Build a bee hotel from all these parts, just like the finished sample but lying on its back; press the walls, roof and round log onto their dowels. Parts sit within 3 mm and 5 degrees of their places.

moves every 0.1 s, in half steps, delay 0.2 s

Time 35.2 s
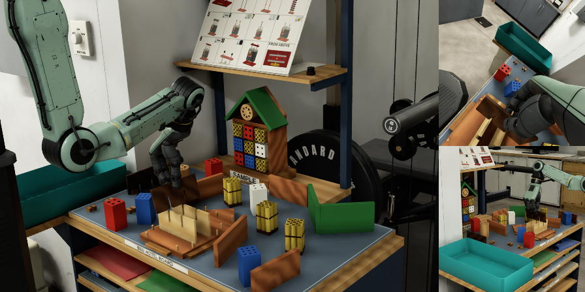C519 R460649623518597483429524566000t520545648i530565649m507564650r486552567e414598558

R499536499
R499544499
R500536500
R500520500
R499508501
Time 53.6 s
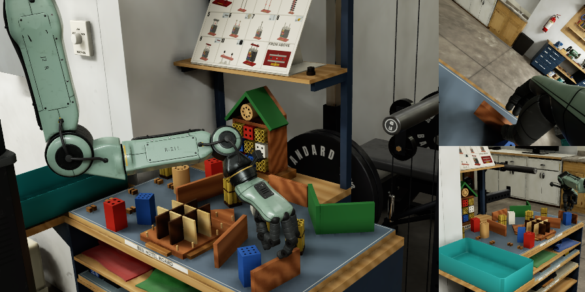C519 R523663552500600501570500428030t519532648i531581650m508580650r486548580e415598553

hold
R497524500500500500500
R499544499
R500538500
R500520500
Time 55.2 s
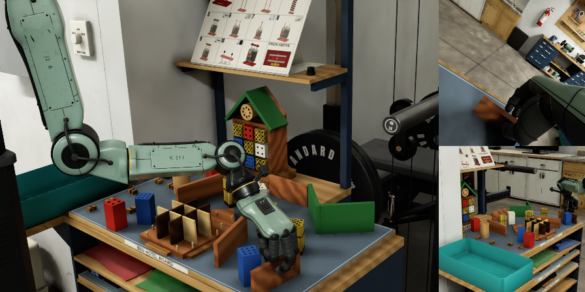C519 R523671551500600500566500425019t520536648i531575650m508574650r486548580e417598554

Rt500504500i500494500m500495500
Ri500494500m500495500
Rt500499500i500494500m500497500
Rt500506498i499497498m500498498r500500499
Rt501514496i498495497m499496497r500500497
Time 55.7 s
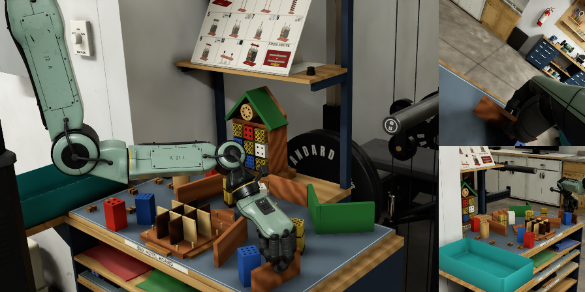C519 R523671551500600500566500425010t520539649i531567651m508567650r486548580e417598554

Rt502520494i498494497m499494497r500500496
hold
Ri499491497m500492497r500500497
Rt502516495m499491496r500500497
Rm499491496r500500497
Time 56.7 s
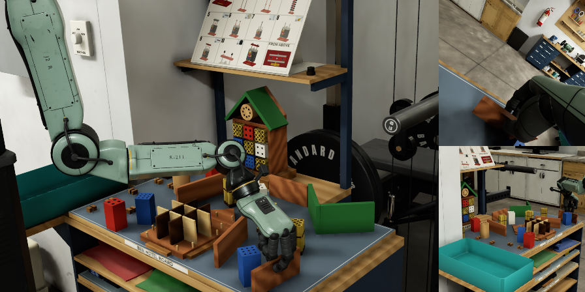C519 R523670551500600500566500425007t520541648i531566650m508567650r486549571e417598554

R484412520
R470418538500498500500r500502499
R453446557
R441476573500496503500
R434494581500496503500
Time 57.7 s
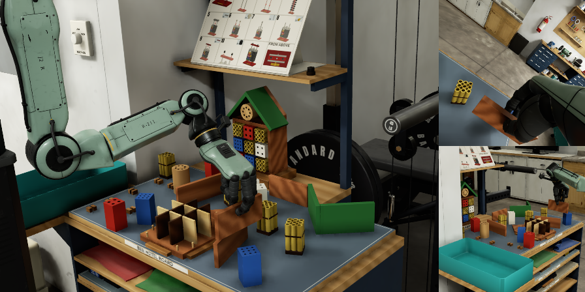C519 R502646577501600500569499427007t520541648i531566650m508567650r486552568e405598550

R439504575503496503500
R446508567501496501500
R461510548
R477510528
R491508513
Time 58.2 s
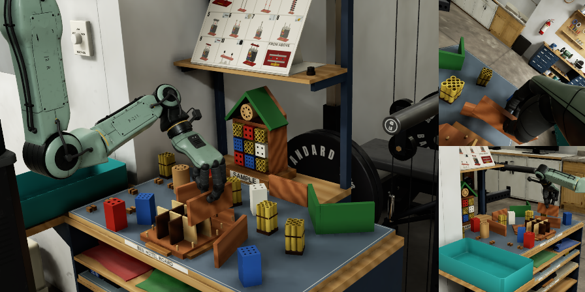C519 R483647600502600499571498430007t520541648i531566650m508567650r486552568e406598550

hold
R500500500501498501500
hold
R500502500
R500520503496502499500
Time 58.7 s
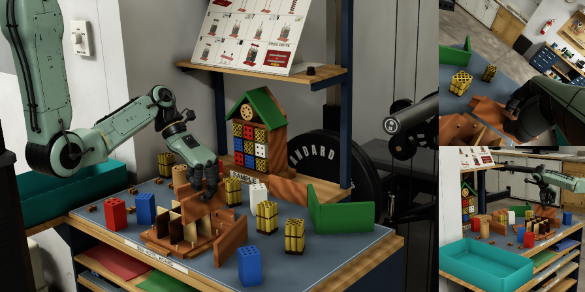C519 R481648602501600500572500430007t520541648i531566650m508567650r486552568e407598550

R500538503494502497500
R497544503
R495544506499500499500
R494538503
R497530503
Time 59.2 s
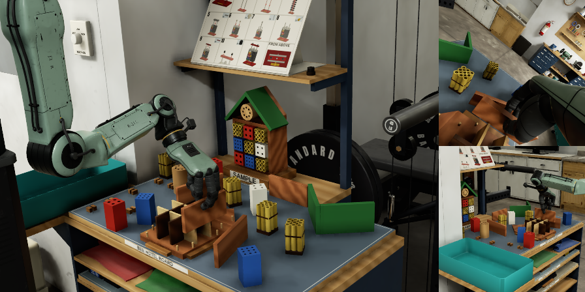C519 R481655603502600497571497430007t520541648i531566650m508567650r486552568e407598551

R499524501
R500520500
R499518499
R499516499i497490496
R500510500
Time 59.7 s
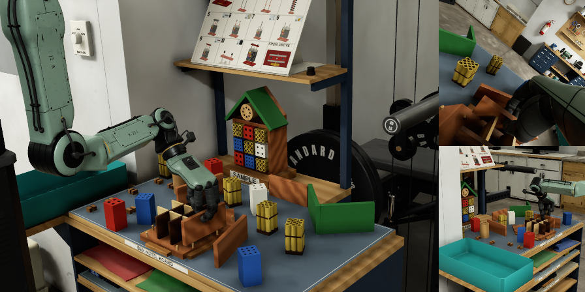C519 R481664603502600497571496430007t520541648i531566650m508567650r486552568e408598552

hold
R500500500
hold
Rt503521493i498488495m500490495
R500506500t504533486i497482492m499484491r500499501
R500512500t505538483i496480491m498482490r500499500
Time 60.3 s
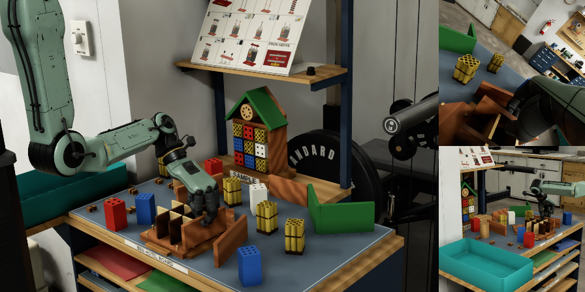C519 R481666603502600497571496430007t519541648i530566650m508567650r486552568e408598552

R500516500t505539482i495479491m498481490
R500520500m501481490r500500499
R497526497m505480489
R497528497i504479491m503481490
R498530496
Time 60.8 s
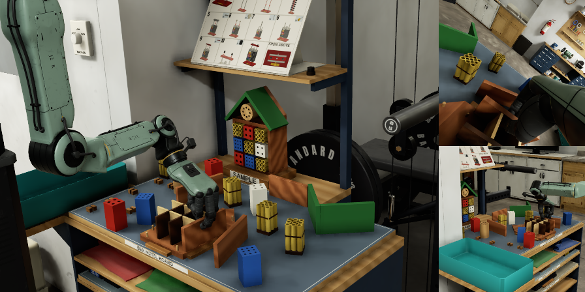C519 R481668604503600497571496430005t517542648i522566650m503566649r486551567e408598553

R500526497
R501512501
R501500501
R501498501
hold
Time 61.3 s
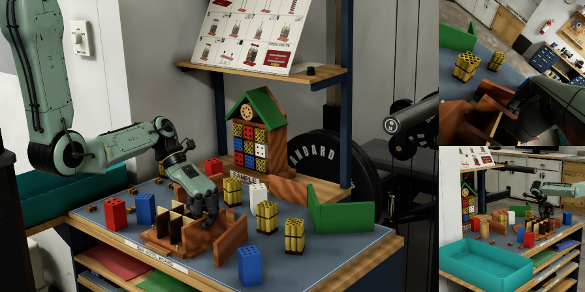C519 R480668603502600497571496430006t521541648i529566650m512566649r486551567e408598552

hold
Rt502521493i499490496m497490496
R503498503t499500500i500499500m500499500
R503496503t500499500i500501500m500501500
R501496501
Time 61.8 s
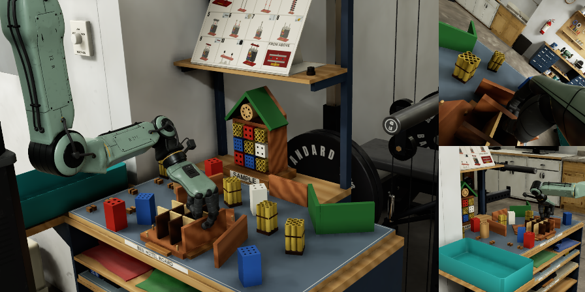C519 R480668603502600497571496430007t521541648i530566650m512566650r486551567e408598552

R500496500t500501499i499501499m500501499
R499496499t500500499
R499496499t500496500i499505500m501505500r500500501
R500494500t500493500i500512500m501510500r500498506
R503482503t499491500i501513500m499511500r500499506
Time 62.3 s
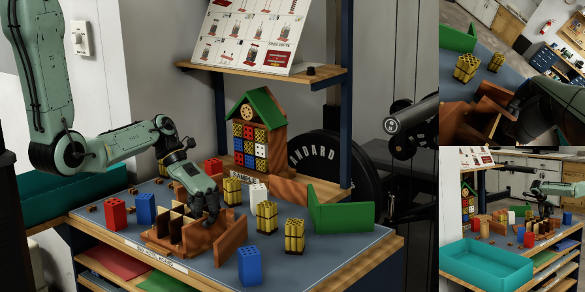C519 R481667603502600497571496430011t520538648i529568650m512568649r486551567e408598552

R507466507t499495500i501508500m497508500r500499506
R522444523t499499500r500499506
R539426544t500502500i501500500m497501500r500499506
R552418559r500499504
R559422565
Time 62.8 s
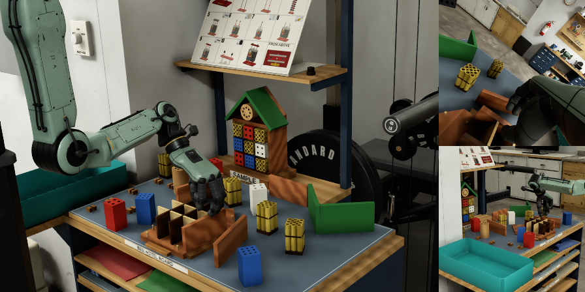C519 R484657607502600497571497430031t519530648i530580650m510581649r486549577e409598554

R558428564
R550436554
R537452539
R522472523
R509486511
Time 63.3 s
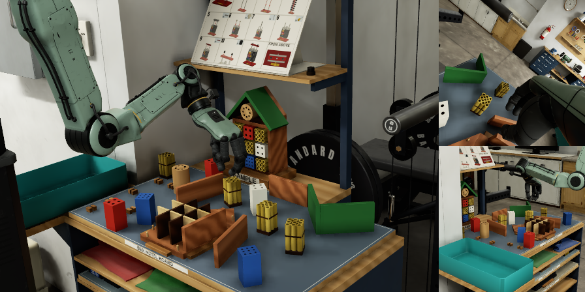C519 R499637623502600497571497430030t520532648i531580650m508581649r486548579e423595573

hold
R500500500
hold
R500502500
R500510500e499510499
R500524500e499526499
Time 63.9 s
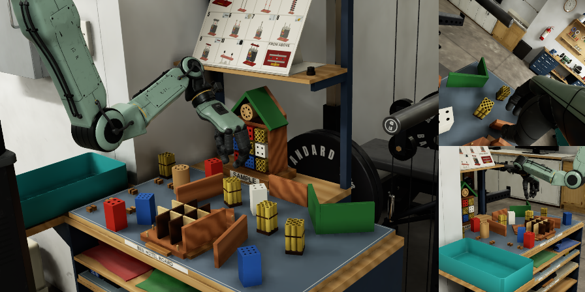C519 R501635625502600497571496430030t520532648i531580650m508581649r486548579e425594577

R499540499e499538499
R500550500e499542499
R500550500e499542499
R500542500e500540500
R500538500e500540500
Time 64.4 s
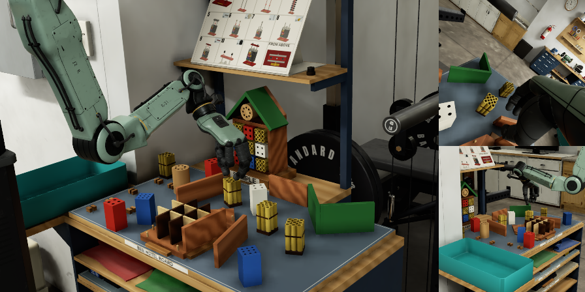C519 R501645625502600497571496430030t520532648i531580650m508581649r486548579e425601576

R500536500e500540500
R500530500e501540501
R500516500e501528501
hold
R500500500
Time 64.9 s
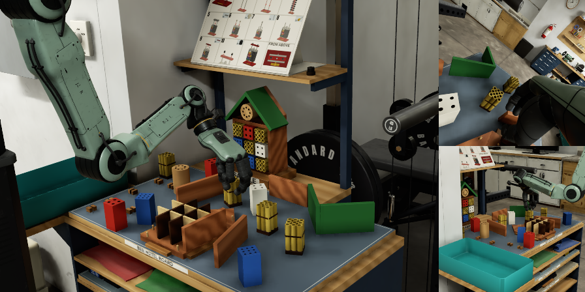C519 R501654625502600497571496430030t520532648i531580650m508581649r486548579e425612576

hold
hold
R509502508500492500500
R519504520499480501500
R536506538497464503500
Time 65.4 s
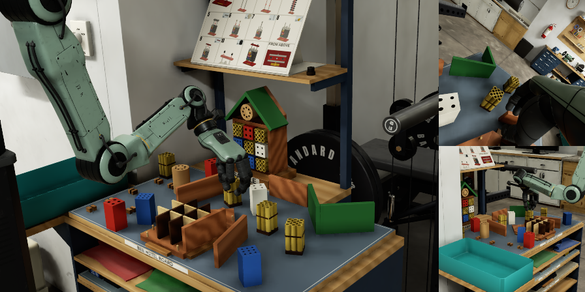C519 R501654625502600497572496431030t520532648i531580650m508581649r486548579e425614577

R547508552496450504500
R555508561494442503500
R558508567496438502500
R558510567496436502500
R558510567496436502500
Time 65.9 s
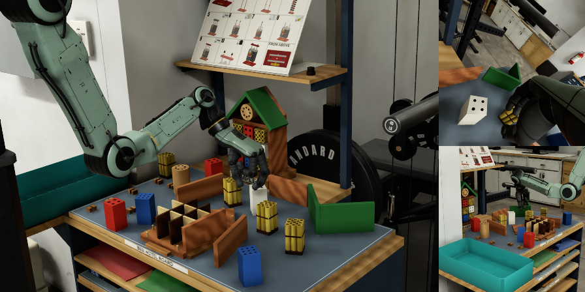C519 R513656638500600493594497467030t520532648i531580650m508581649r486548579e430612581

R561508567496436502500
R561508567496436499500
R558508567497438497500
R557510566497438497500
R553512560497442497500
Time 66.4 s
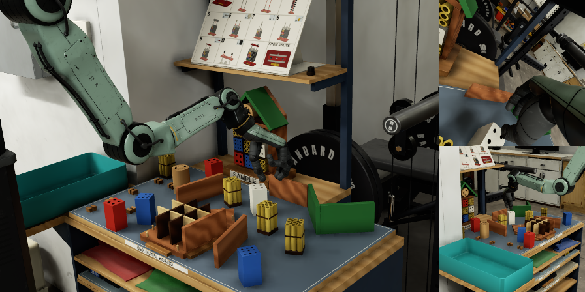C519 R530659657504599487596500528030t520532648i531580650m508581649r486548579e440606588

R546516553497448497500
R534516540500462497500
R519512523501476499500
R509506508
R503502503
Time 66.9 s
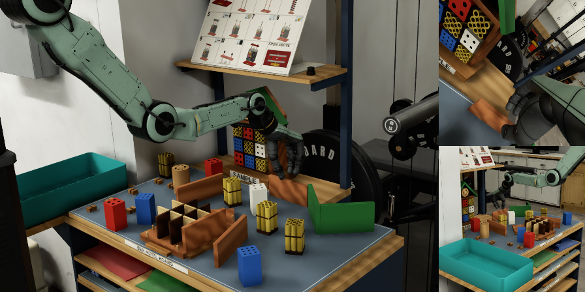C519 R542663671511598486574501568030t520532648i531580650m508581649r486548579e454596596

hold
R500500500501500499500
hold
R499504499i500499500m500499500
R497526500500498500500t500503500i500496500m500496500
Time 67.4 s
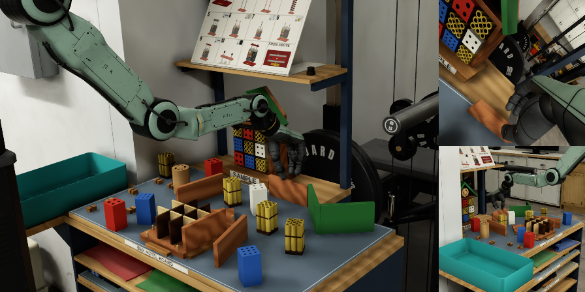C519 R543664672512598487572500569030t520532648i531580650m508581649r486548579e455595596

R497546500
R500540500t500503500i500496500m500496500
R500522500t500503500i500496500m500496500
R500506500i500496500m500496500
R500500500t500503500i500496500m500496500
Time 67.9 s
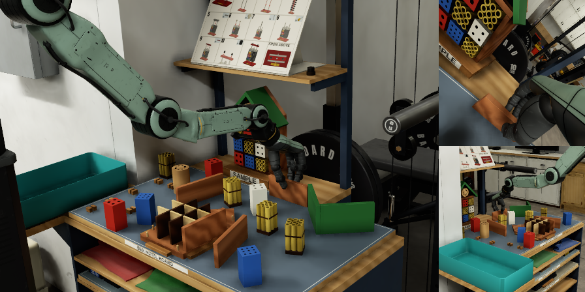C519 R543672672512598487571500570022t520535648i531575650m508576649r486548579e456594597

Rt500503500i500496500m500496500
Ri500496500m500496500
Rt500503500i500496500m500496500
Rt499503500i500495500m500496500
Rt499499500i500499500m500496500
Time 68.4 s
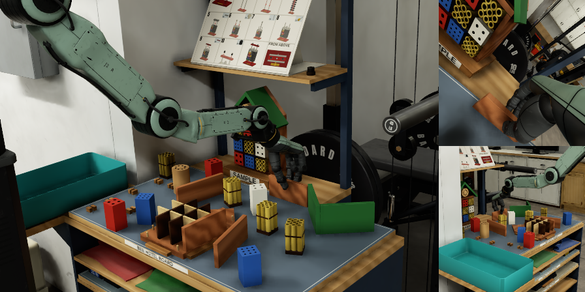C519 R543672672512598487571500570012t520539648i531569650m508570650r486548579e456594597

Rt500503499i499499499m500499499
Rt501510497i499496498m500497498r500500498
Rt502517495i498493498m500495497r500500496
Rt502517495i499492498m499493497
Ri498492497r500500497
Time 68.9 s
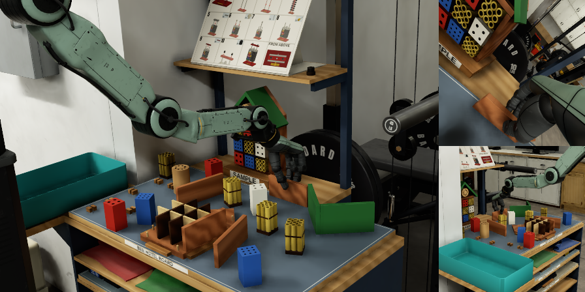C519 R543672672512598487571500570008t520540648i531567650m508568649r486548578e456594597

Rt501516495i498491496m499492496r500500497
Ri498491497r500500497
Rm500492497r500501497
Rr500501497
hold
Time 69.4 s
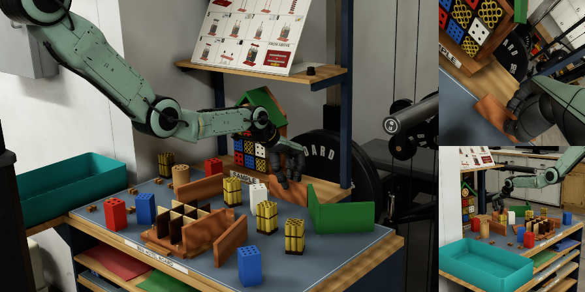C519 R543672672512598487571500570007t520541648i530567650m508567649r486548573e456594597

R500498500r500501497
R500484500
R500466500
R497436500r500502499
R491414498499496501500
